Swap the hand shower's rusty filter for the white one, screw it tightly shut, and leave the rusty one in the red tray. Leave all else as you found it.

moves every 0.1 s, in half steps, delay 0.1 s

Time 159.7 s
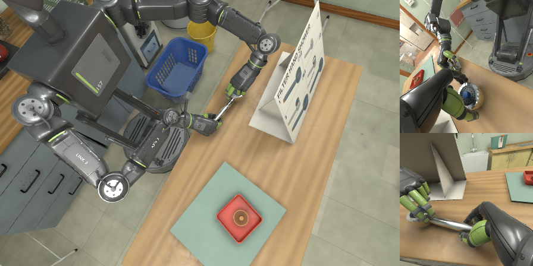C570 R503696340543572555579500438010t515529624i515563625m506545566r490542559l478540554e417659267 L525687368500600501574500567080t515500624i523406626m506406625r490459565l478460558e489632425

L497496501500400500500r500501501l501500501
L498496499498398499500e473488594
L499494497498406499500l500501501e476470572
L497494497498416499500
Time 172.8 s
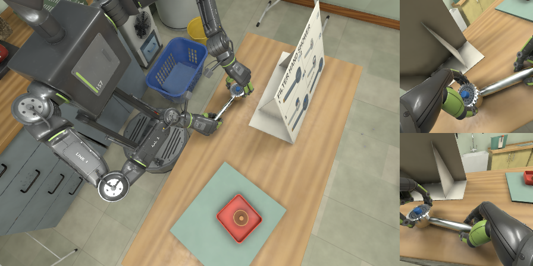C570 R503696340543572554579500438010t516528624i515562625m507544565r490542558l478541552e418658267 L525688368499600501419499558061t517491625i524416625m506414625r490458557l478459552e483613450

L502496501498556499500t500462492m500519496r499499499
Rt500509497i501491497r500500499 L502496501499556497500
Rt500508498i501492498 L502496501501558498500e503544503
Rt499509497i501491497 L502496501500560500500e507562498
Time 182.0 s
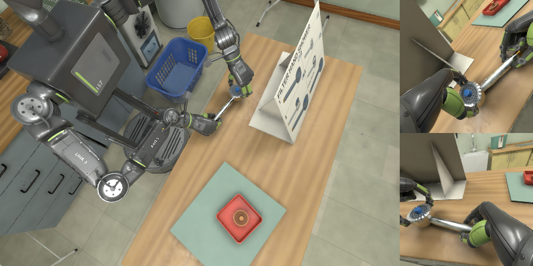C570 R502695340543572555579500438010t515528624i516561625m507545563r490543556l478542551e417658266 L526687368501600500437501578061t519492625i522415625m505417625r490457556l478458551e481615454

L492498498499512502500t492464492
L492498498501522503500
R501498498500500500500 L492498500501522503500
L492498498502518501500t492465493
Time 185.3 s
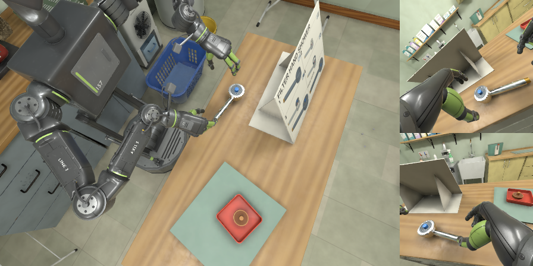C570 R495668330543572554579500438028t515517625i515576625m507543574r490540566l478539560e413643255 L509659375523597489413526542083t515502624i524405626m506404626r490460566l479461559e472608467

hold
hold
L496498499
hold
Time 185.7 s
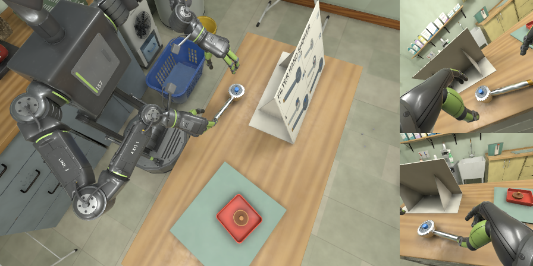C570 R495668330543572554579500438028t515517625i515576625m507543574r490540566l478539560e413643255 L509659375524597490412526539083t515502624i524405626m506404626r490460566l479461559e472608467

hold
hold
hold
hold
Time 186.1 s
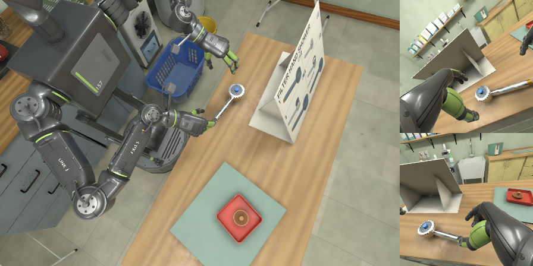C570 R495668330543572554579500438028t515517625i515576625m507543574r490540566l478539560e413643255 L509659375524597490412526539083t515502624i524405626m506404626r490460566l479461559e472608467

hold
hold
hold
hold
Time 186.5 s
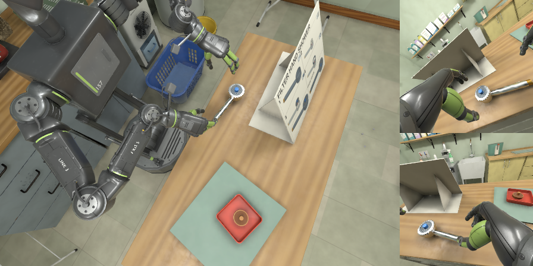C570 R495668330543572554579500438028t515517625i515576625m507543574r490540566l478539560e413643255 L509659375524597490412526539083t515502624i524405626m506404626r490460566l479461559e472608467

done
